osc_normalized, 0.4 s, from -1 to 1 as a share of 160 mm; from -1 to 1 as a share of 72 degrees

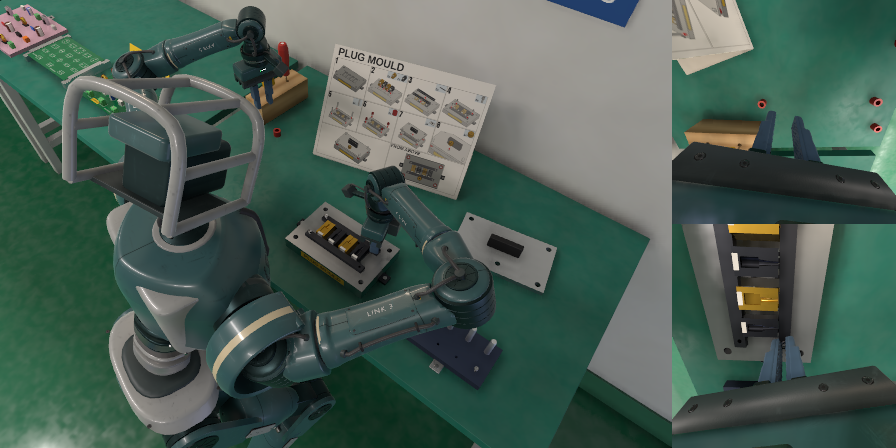R 404 -67 57, -1 -1 -100, 86 52 -1, 7. L 383 394 178, 3 0 -100, -100 -1 -3, 24. Base. Camera -48 -517 944, 37 49 -79, 82 -57 2

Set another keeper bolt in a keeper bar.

[0.000, 0.000, 0.000, 0.000, 0.000, 0.000, 0.60, 0.000, 0.000, 0.000, 0.000, 0.000, 0.000, 0.57, 0.000, 0.000, 0.000]
